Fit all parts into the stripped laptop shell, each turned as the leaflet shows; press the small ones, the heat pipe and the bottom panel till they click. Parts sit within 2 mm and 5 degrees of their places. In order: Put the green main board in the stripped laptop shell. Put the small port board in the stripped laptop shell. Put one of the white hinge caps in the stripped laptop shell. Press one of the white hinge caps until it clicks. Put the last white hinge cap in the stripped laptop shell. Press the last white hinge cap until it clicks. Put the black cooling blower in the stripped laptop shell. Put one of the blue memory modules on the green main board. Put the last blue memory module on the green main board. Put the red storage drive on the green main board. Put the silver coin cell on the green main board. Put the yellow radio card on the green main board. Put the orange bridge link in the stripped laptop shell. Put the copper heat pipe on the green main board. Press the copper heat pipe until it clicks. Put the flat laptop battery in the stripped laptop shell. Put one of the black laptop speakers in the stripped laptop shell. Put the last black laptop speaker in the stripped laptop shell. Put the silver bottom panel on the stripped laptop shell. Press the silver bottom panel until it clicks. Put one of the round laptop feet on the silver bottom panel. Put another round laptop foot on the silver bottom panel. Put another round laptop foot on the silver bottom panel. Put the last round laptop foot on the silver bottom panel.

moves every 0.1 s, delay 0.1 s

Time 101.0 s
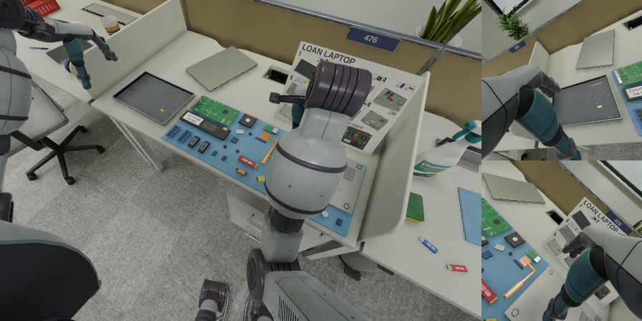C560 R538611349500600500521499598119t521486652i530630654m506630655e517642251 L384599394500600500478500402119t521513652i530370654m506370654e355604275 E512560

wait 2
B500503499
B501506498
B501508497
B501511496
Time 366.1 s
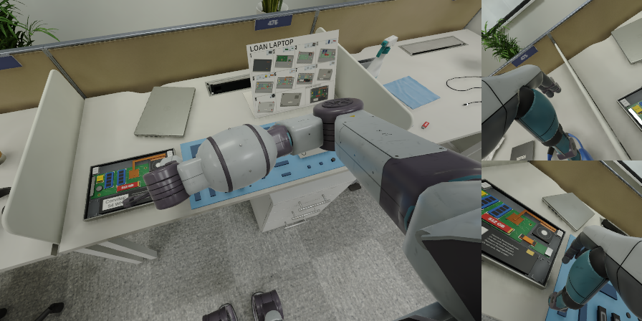C557 R450651325500600501473499596043t521515654i522601655m508554593e569592338 L321602319500600500528500404119t521513652i530370654m506370654e354605201 E483558

R556497508t500502500i500497500e560484494
R555498508499500500500t500503500e560483491
R552501508t500503500i500496500e557483488
R547504507t501510499i501488499m500500497e551485485
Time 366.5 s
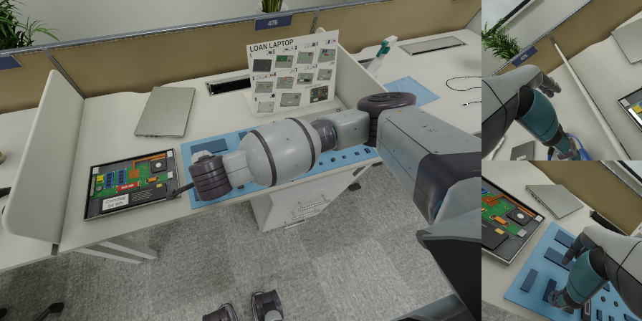C557 R473649328500600501473499596039t521517654i522598655m508554593e595585334 L321602319500600500528500404119t521513652i530370654m506370654e353605201 E483558

R535509505499500499500t500500499i500500499m500501500e537490486
R522513503t500498500i500505500m500500501e523496490
R509510502
R502503501
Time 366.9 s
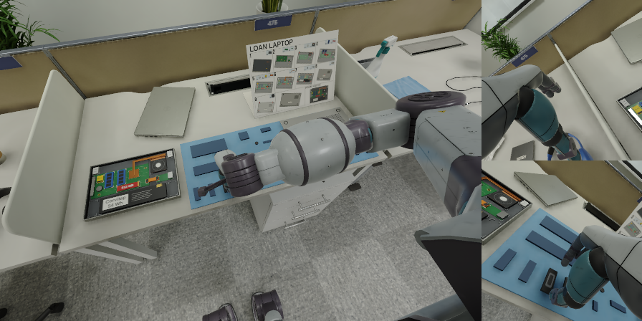C557 R486654330500600500473500596037t522518653i522597654m508555593e606582330 L321602319500600500528500404119t521513652i530370654m506370654e353605201 E483558

hold
hold
Rt500503500i500498500
R498501499t500506500i500495500
R496502499i500492500
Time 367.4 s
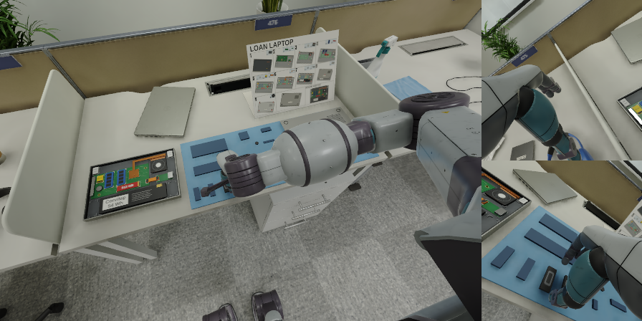C557 R486654330500600500473501596036t522519653i522597655m508554593e606583330 L321602319500600500528500404119t521513652i530370654m506370654e353605201 E483558

R495502499t500504500i500495500
R495502499499500500500t500504500i500495500
R496503499i500496500
R497504499t500504500
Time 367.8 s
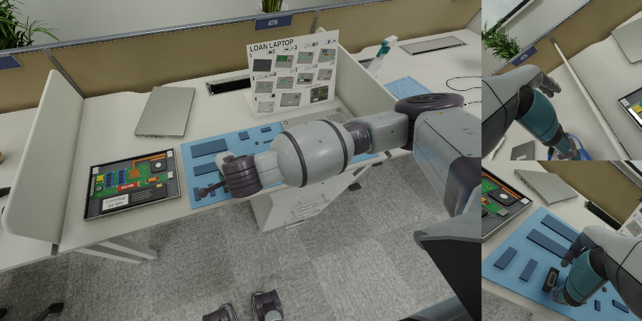C557 R484655330501600499473501596027t521525653i522590655m508554593e604584330 L321602319500600500528500404119t521513652i530370654m506370654e353605201 E483558

R498504499t500503499i500496499
R498504500t501513497i502487497m500500497
R499505500t499500500i500501500m500501500
R500506500t500507499i500495499m500500499
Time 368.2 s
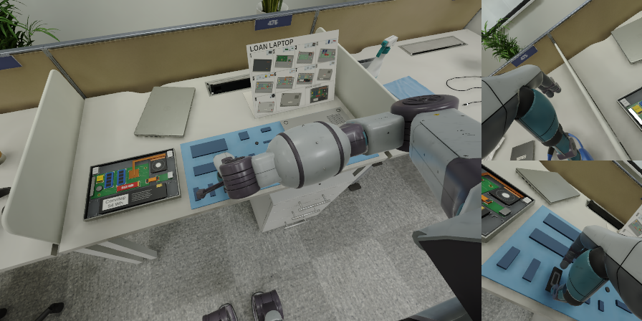C557 R483656329501600499473501596014t522533652i523581653m509554591e603585330 L321602319500600500528500404119t521513652i530370654m506370654e353605201 E483558

R500505499t500495502i499506502m500500502
R500505500
R500504500t500495501m500500501
hold
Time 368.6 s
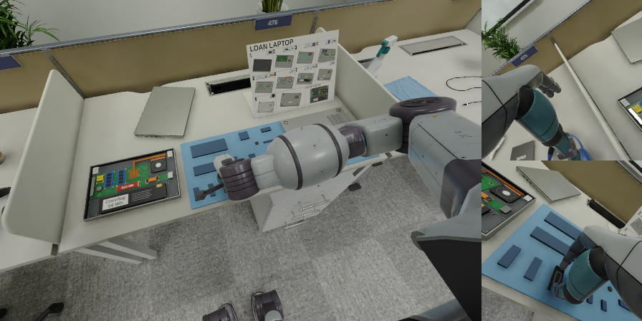C557 R483659329501600499473502596020t522530654i522587655m509554593e603586330 L321602319500600500528500404119t521513652i530370654m506370654e353605201 E483558

R500502500
hold
R500500500i500501500
hold
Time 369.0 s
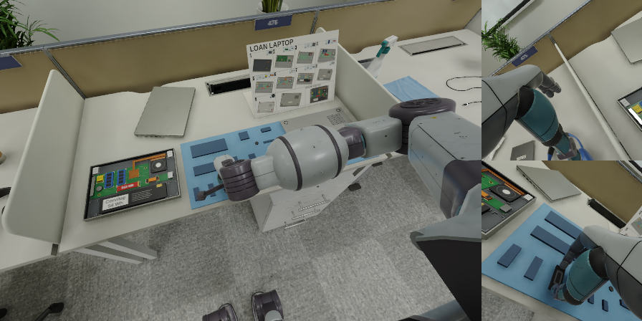C557 R483659329500600499473501596022t522528653i522587655m509554593e603586330 L321602319500600500528500404119t521513652i530370654m506370654e353605201 E483558

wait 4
Rt500501500i500499500
Rt500505500i500495500
R500501500
Rt500505500i501494500
Rt500502499i500497499
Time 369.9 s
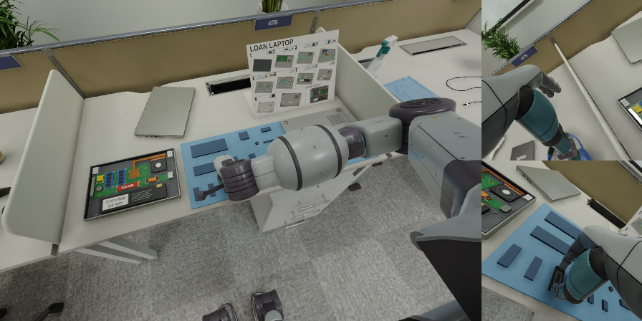C557 R483659329500600499473501596018t521531654i523584655m509554593e603586330 L321602319500600500528500404119t521513652i530370654m506370654e353605201 E483558

R500502500t500506498i501494498m500500498
Rt501511497i502489497m500499496
Rt501513497i502488497
Rm500500496
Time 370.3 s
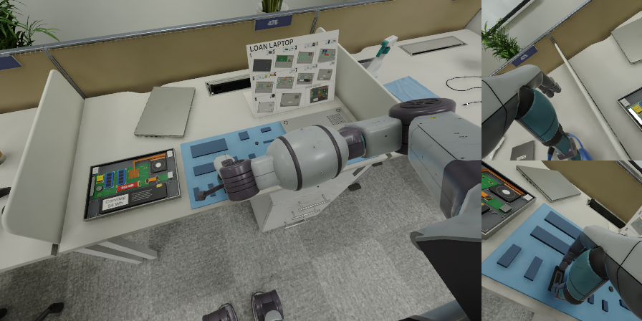C557 R483659329500600499473501596018t521531653i523583655m509554590e603586330 L321602319500600500528500404119t521513652i530370654m506370654e353605201 E483558

Rm500500496
Rm500500496
Rm500500496
hold
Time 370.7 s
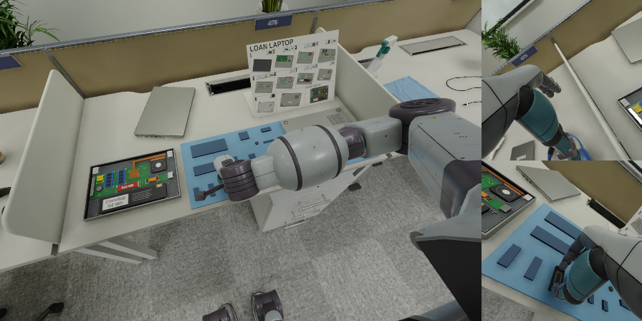C557 R483659329500600499473501596018t521531653i523583655m509554585e603586330 L321602319500600500528500404119t521513652i530370654m506370654e353605201 E483558

Rm500500496
hold
Rm500501497
hold
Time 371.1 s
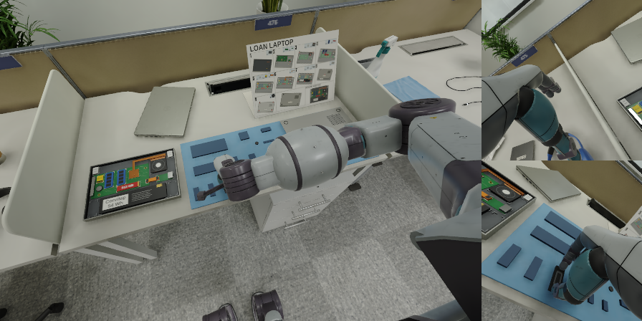C557 R483659329500600499473501596018t521531653i523583655m509555580e603586330 L321602319500600500528500404119t521513652i530370654m506370654e353605201 E483558

R500500500
R500496500m500501499
R499490500
R490485499500500501500
R478484499500501501500
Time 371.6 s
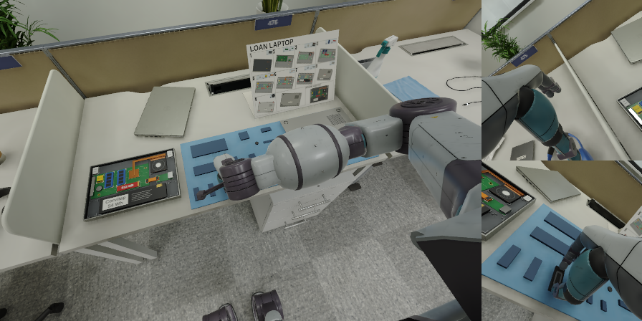C557 R483656329500600499473501596019t521531653i523583655m509556579e602586330 L321602319500600500528500404119t521513652i530370654m506370654e353605201 E483558

R465488498500501501500e464506513
R456492498499501501500e454509515
R450496498499501501500e449512513
R449498498500502502500e448514509
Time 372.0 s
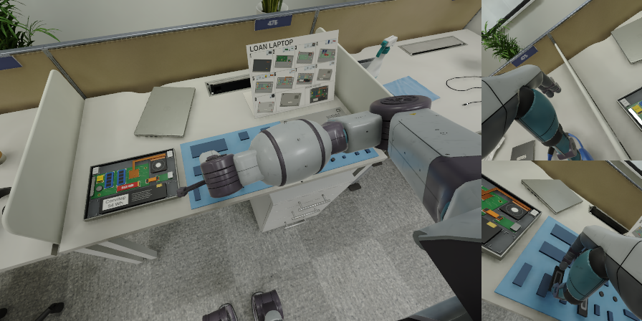C557 R467652329498600498474502597019t521531653i523583655m509556579e584590336 L321602319500600500528500404119t521513652i530370654m506370654e353605201 E483558

R449499498e448512506
R450501497500501502500e450512503
R453503497500501502500e455511500
R459506498500501502500e461510498
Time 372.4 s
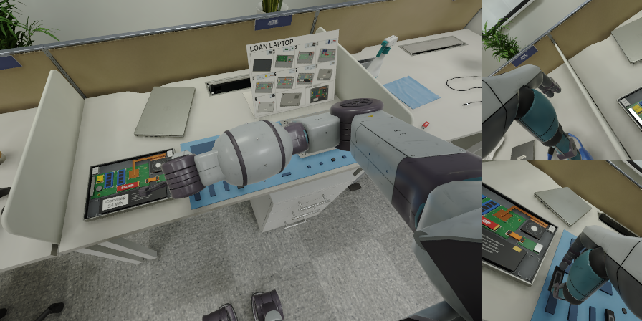C557 R446652328496600497476502597019t521531653i523583655m509556579e563595337 L321602319500600500528500404119t521513652i530370654m506370654e353605201 E483558

R471510499e473508497
R483514499500501501500e485508496
R493510499
R498505499
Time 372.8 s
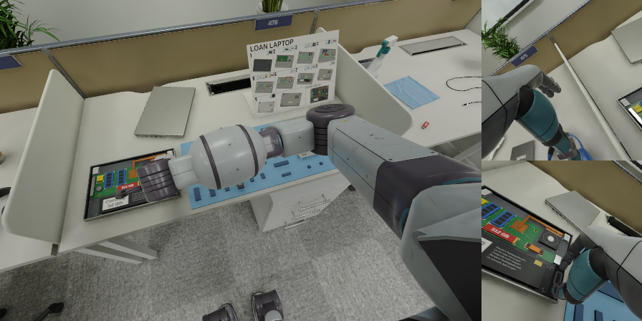C557 R435656327495600497478502597019t521531653i523583655m509556579e555598336 L321602319500600500528500404119t521513652i530370654m506370654e354605201 E483558

R500501500501500501500
hold
hold
hold
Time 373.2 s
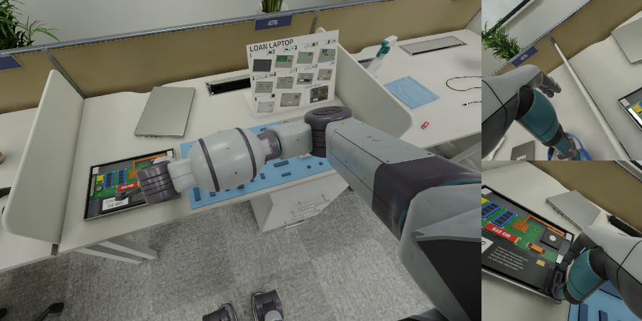C557 R435657327494600498478501597019t521531653i523583655m509556579e555598336 L321602319500600500528500404119t521513652i530370654m506370654e354605201 E483558

R500501500
R500503500501500499500
R499504500
R499504500
R500505500
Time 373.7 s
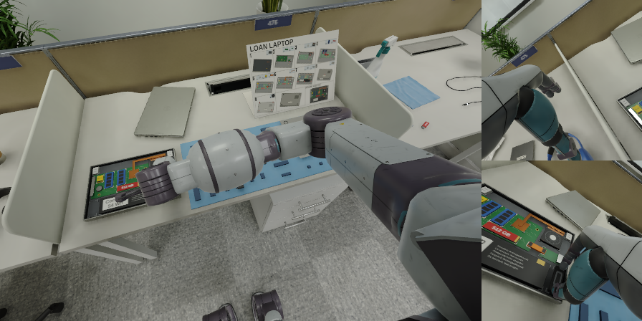C557 R434658327495600499478500597019t521531653i523583655m509556579e554599336 L321602319500600500528500404119t521513652i530370654m506370654e353605201 E483558

R501505500
R501504500
R500502500
R500502500
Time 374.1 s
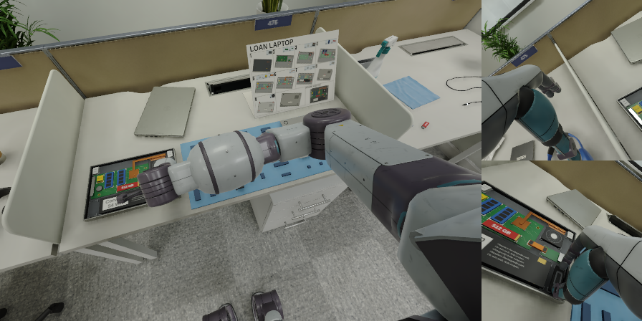C557 R434660327495600499478500597019t521531653i523583655m509556579e554599335 L321602319500600500528500404119t521513652i530370654m506370654e353605201 E483558

R500502500
R500502500
R500503500
hold
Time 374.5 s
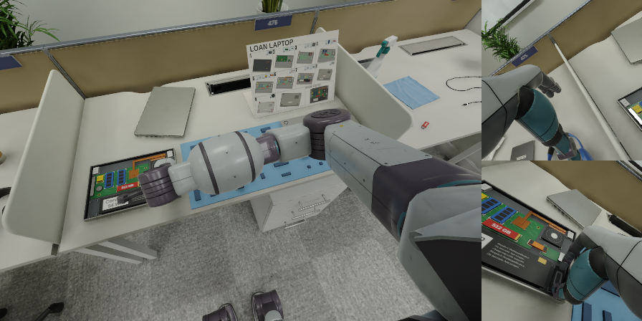C557 R434660328495600499478500597019t521531653i523583655m509556579e554600335 L321602319500600500528500404119t521513652i530370654m506370654e353605201 E483558

R500500500
hold
hold
hold
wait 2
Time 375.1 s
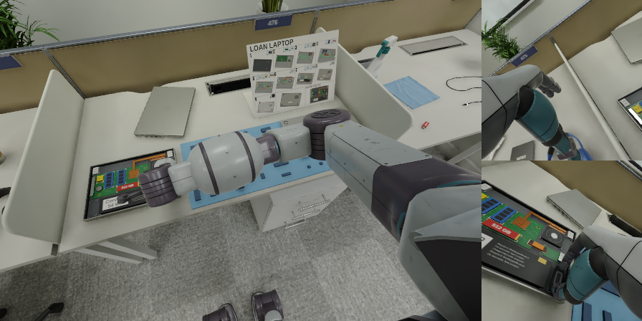C557 R434660327495600499478500597019t521531653i523583655m509556579e554600335 L321602319500600500528500404119t521513652i530370654m506370654e353605201 E483558

hold
Rt501510498i501491498m500499502
Rt501503499i500498499m500499508
Rt500499500i499503500m500499509
Rt500498500i499504500m500500508
Rt500497500i499504500m500500503
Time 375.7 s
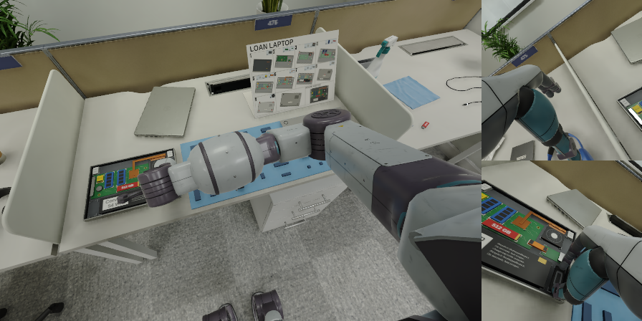C557 R434660327495600499478500597019t521530653i523585654m509554587e554600335 L321602319500600500528500404119t521513652i530370654m506370654e353605201 E483558

Rt501498500m500500503
Rm500500503
R500499500
R500498500i500499500m500500502
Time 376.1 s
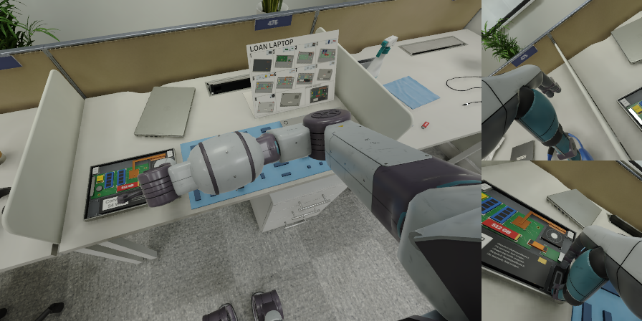C557 R434660327495600499478500597023t522528653i522588654m509554591e554600335 L321602319500600500528500404119t521513652i530370654m506370654e353605201 E483558

R500497500
R501492500
R503485500
R513483502500500499500
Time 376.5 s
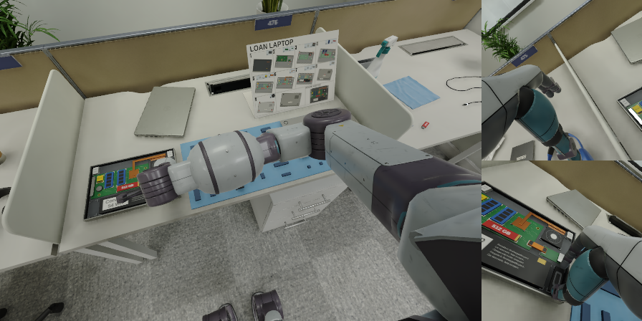C557 R435658327495600499478500597022t522528653i522588654m509554593e555599336 L321602319500600500528500404119t521513652i530370654m506370654e354605201 E483558

R526484503e524488506
R540488505500499499500e538486505
R548491505e548486502
R552494505499499499500e553487498
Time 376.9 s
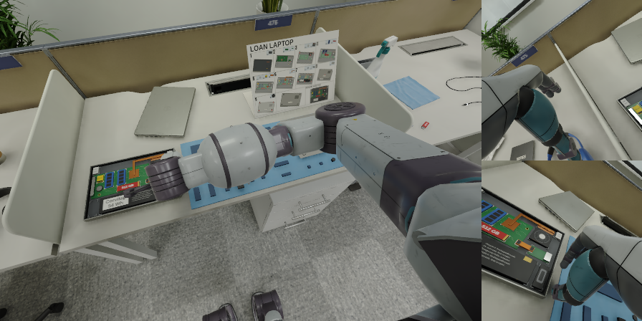C557 R447651329496600499477500597022t522528653i522587654m509554593e570594337 L321602319500600500528500404119t521513652i530370654m506370654e354605201 E483558

R552495506499499498500e554485496
R552496506500498498500e554483493
R552498505e555482490
R552498505500499499500e555481487
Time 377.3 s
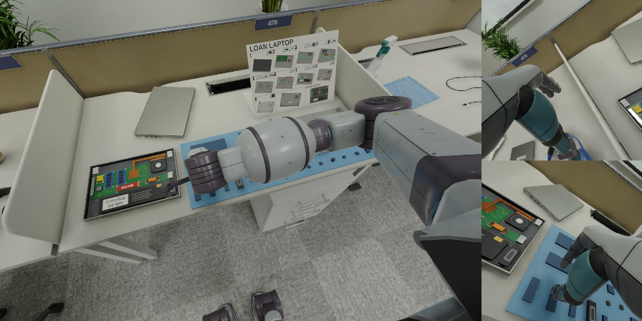C557 R469649331498600499475500597022t522528653i522587654m509554593e593587334 L321602319500600500528500404119t521513652i530370654m506370654e354605201 E483558

R552499506499499499500e555480483
R549502506499499499500e551481481
R544505505500499498500e545483480
R533510503e532489484
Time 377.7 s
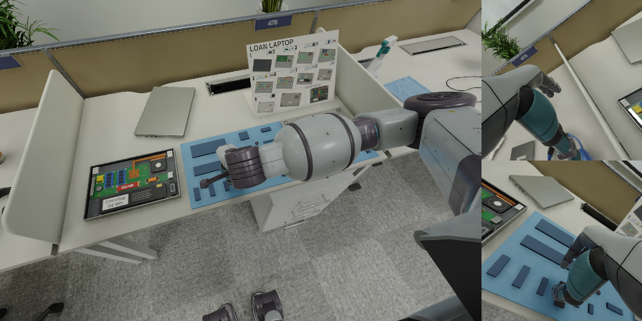C557 R491650333499600499473501596022t522528653i522587654m509554593e614579326 L321602319500600500528500404119t521513652i530370654m506370654e353605201 E483558

R520513502
R509511501
R503504501
hold
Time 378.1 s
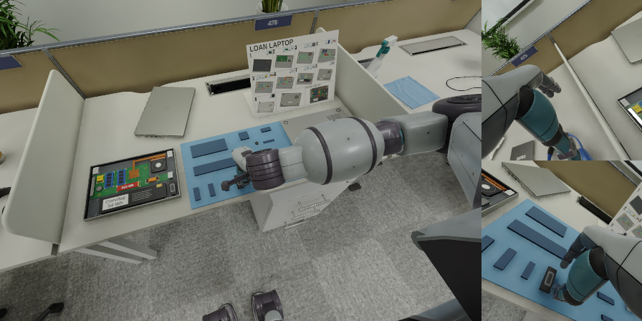C557 R498654334500600499473501596022t522528653i522587654m509554593e620578323 L321602319500600500528500404119t521513652i530370654m506370654e353605201 E483558

hold
hold
R498501499499499500500
R496501498
R495502498
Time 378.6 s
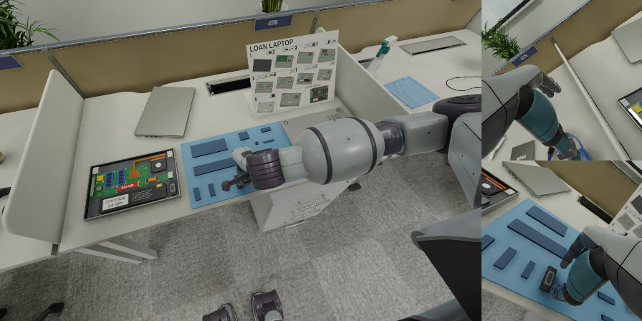C557 R498654334500600498472502596022t522528653i522587654m509554593e619578323 L321602319500600500528500404119t521513652i530370654m506370654e353605201 E483558

R495503499
R496503499
R496503499
R497504499
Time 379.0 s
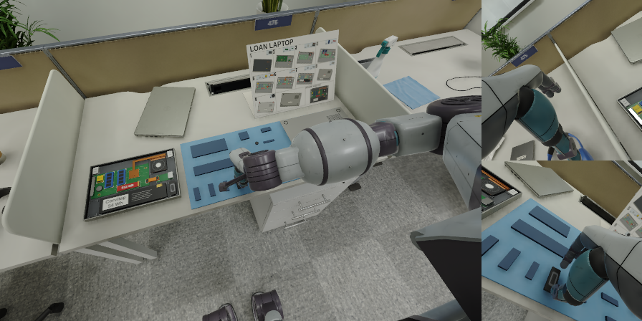C557 R496655333500600498472502596022t522528653i522587654m509554593e617580324 L321602319500600500528500404119t521513652i530370654m506370654e353605201 E483558

R498505499
R500505500
R500505500
R500505500
